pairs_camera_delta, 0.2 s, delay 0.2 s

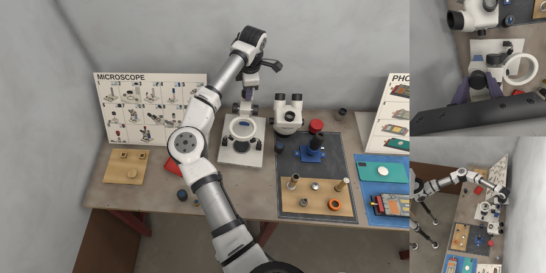R 151 -156 925, 8 51 85, 3 86 -52, 37. Base. Camera 924, -8 -52 -85

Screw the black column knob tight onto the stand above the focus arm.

position x=-1 y=+1 z=+0 rotation rx=+0.1 ry=+0.5 rz=+0.8 grip=+13 | base forward=+0 left=+0 turn_left=+0.0
